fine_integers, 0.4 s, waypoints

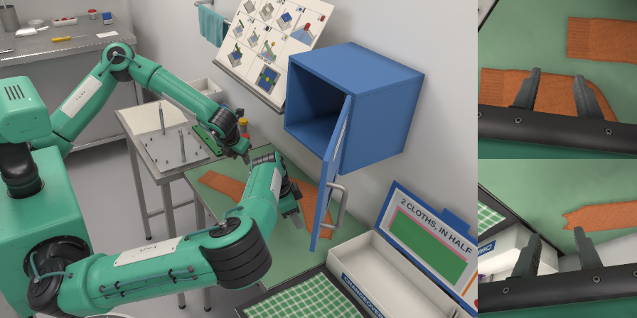R 682 -240 962, 40 -16 -90, 37 93 0, 42. L 686 89 964, 41 18 -89, 40 -92 0, 42. Base. Camera 136 -873 1760, 40 71 -58, 87 -49 0
68155,-23969,96185,5135,26489,-1182,4200,68647,8885,96363,-29044,-6089,-6840,4200,0,0,0

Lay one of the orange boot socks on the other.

69865,-24021,94705,5149,26312,-1221,4200,70299,8811,94840,-29032,-6137,-6984,4200,6,0,2
